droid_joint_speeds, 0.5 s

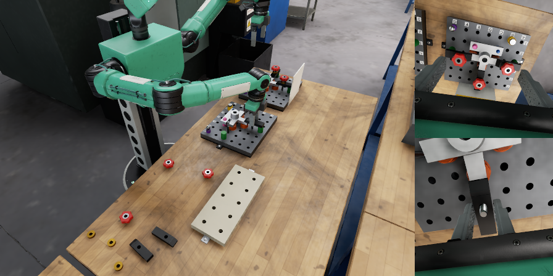R joints 99 -2 -100 72 -78 83 -116, 599 127 76, 0 0 -100, -14 99 0, 29. L joints 12 115 10 117 122 -98 39, 386 453 285, 0 -1 -100, -18 98 0, 110. Torso joints 566. Base. Camera 1070 -683 824, -50 54 -67, 75 66 -4

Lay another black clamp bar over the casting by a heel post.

[0.08, 0.02, 0.06, -0.01, 0.06, 0.09, -0.02, 0.68, 0.00, 0.00, 0.00, 0.00, 0.00, 0.00, 0.00, 0.00, 0.000, 0.000, 0.000, 0.000]
